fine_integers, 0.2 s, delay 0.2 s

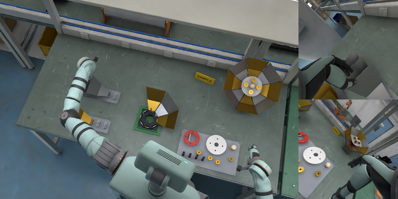R 393 -293 202, 0 0 -100, 97 25 0, 81, tips 13 -10 103, 17 85 106, 3 88 105. L 373 654 154, 7 -28 -96, 24 -92 29, 15, tips 13 -25 105, 20 -53 105, 6 -53 105. Base. Camera -157 -80 1718, 35 22 -91, 50 -87 -1
39301,-29292,20247,19195,24841,-1,8060,1264,-975,10344,1736,8461,10565,333,8838,10496,37276,65427,15407,28233,3647,498,1531,1251,-2508,10452,1989,-5323,10525,576,-5275,10505,0,0,0

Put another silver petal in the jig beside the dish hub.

39293,-29324,20239,19193,24838,9,8060,1244,-955,10311,1749,8767,10452,334,8838,10493,37364,65217,14290,28324,3713,568,1575,1253,-2568,10455,1982,-5298,10524,573,-5301,10506,2,1,1
